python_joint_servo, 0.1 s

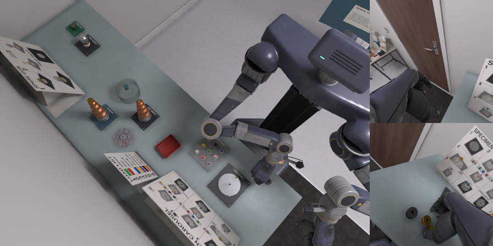R joints -7 57 -100 107 20 -101 102, 293 99 29, 0 0 -100, 98 19 -1, 26, tips 15 18 124, 15 75 126, 7 44 74, -10 40 66, -21 39 59. L joints 65 95 -57 120 67 -111 106, 443 292 325, 29 -19 -94, -54 -84 0, 32, tips 16 -14 124, 15 -79 125, 6 -43 74, -10 -40 66, -21 -39 59. Torso joints 599. Base. Camera 671 -17 1300, -23 -24 -94, -71 70 0
right.servo_j([-0.126, 0.989, -1.739, 1.873, 0.342, -1.764, 1.781])
right.gripper.move(0.026)
right.move_thumb(0.015, 0.018, 0.124)
right.move_index(0.015, 0.075, 0.126)
right.move_middle(0.007, 0.044, 0.074)
right.move_ring(-0.010, 0.040, 0.066)
right.move_little(-0.021, 0.039, 0.059)
left.servo_j([1.142, 1.651, -0.996, 2.095, 1.165, -1.936, 1.855])
left.gripper.move(0.032)
left.move_thumb(0.016, -0.014, 0.124)
left.move_index(0.015, -0.079, 0.125)
left.move_middle(0.006, -0.043, 0.074)
left.move_ring(-0.010, -0.040, 0.066)
left.move_little(-0.021, -0.039, 0.059)
torso.move(0.599)
base.move(0.000, 0.000, 0.000)

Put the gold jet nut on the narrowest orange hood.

right.servo_j([-0.121, 0.977, -1.765, 1.858, 0.324, -1.741, 1.794])
right.gripper.move(0.021)
right.move_thumb(0.015, 0.022, 0.124)
right.move_index(0.015, 0.069, 0.126)
right.move_middle(0.007, 0.044, 0.073)
